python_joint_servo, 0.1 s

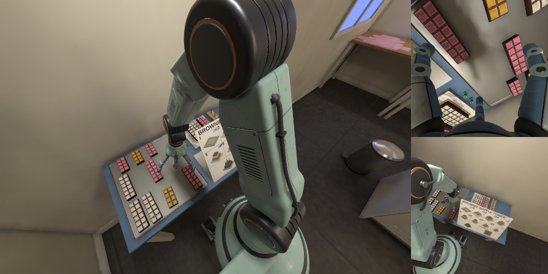R joints -8 16 128 19 28 -39, 356 99 97, 0 18 -98, 86 50 9, 142, tips 0 -89 143, 76 44 143, -77 44 143. Torso joints 279. Base. Camera 32 166 700, 48 -36 -80, -60 -80 0
arm.servo_j([-0.146, 0.286, 2.228, 0.337, 0.491, -0.681])
arm.gripper.move(0.142)
arm.move_thumb(0.000, -0.089, 0.143)
arm.move_index(0.076, 0.044, 0.143)
arm.move_middle(-0.077, 0.044, 0.143)
torso.move(0.279)
base.move(0.000, 0.000, 0.000)

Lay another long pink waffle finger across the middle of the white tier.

arm.servo_j([-0.199, 0.240, 2.390, 0.426, 0.380, -0.723])
arm.move_middle(-0.076, 0.045, 0.143)
